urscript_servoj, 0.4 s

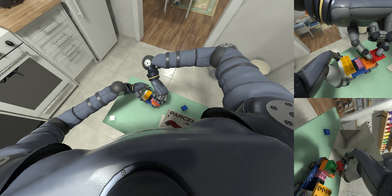R joints 67 31 -97 99 114 -104 -163, 294 -120 111, -46 32 -83, -70 -71 12, 15, tips 14 31 123, 24 70 127, 6 54 121, -10 43 56, -22 42 51. L joints 31 27 -67 109 41 -54 31, 373 -59 56, -26 -27 -93, -72 70 0, 58, tips 15 -11 124, 24 -84 125, 6 -84 125, -10 -42 56, -22 -42 51. Torso joints 709. Base. Head -13 67. Camera 107 -12 655, 38 -8 -92, -22 -98 0
servoj([1.1759, 0.5400, -1.6917, 1.7265, 1.9812, -1.8129, -2.8485]) # right
rq_move(214) # right
set_thumb([0.014, 0.031, 0.123]) # right
set_index([0.024, 0.070, 0.127]) # right
set_middle([0.006, 0.054, 0.121]) # right
set_ring([-0.010, 0.043, 0.056]) # right
set_little([-0.022, 0.042, 0.051]) # right
servoj([0.5442, 0.4731, -1.1722, 1.9109, 0.7153, -0.9418, 0.5455]) # left
rq_move(100) # left
set_thumb([0.015, -0.011, 0.124]) # left
set_index([0.024, -0.084, 0.125]) # left
set_middle([0.006, -0.084, 0.125]) # left
set_ring([-0.010, -0.042, 0.056]) # left
set_little([-0.022, -0.042, 0.051]) # left
set_torso([0.709])
set_base([0.000, 0.000, 0.0000])
set_head([-0.2183, 1.1754])

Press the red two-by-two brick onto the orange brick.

servoj([1.1644, 0.5349, -1.6963, 1.7108, 1.9663, -1.8081, -2.8614]) # right
rq_move(252) # right
set_thumb([0.021, 0.050, 0.118]) # right
set_index([0.021, 0.046, 0.120]) # right
set_middle([0.007, 0.063, 0.126]) # right
set_little([-0.021, 0.041, 0.051]) # right
servoj([0.5447, 0.4734, -1.1723, 1.9109, 0.7168, -0.9416, 0.5445]) # left
rq_move(139) # left
set_thumb([0.016, -0.032, 0.121]) # left
set_index([0.023, -0.074, 0.124]) # left
set_middle([0.006, -0.074, 0.123]) # left
set_little([-0.021, -0.041, 0.052]) # left
set_base([0.000, 0.000, 0.0002])
